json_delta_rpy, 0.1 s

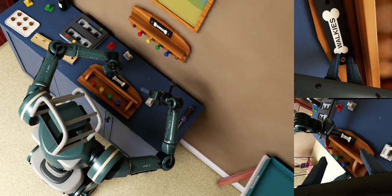R 511 -121 218, 9 78 -62, 59 -54 -59, 75. L 525 142 37, 1 0 -100, -90 44 -1, 16. Base. Camera -149 -333 1671, 39 12 -91, 61 -78 16

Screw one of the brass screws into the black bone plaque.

{"left": {"position": {"x": 0.1, "y": 0.0, "z": 0.0}, "rotation": {"roll": -0.1, "pitch": 0.6, "yaw": 11.7}}}
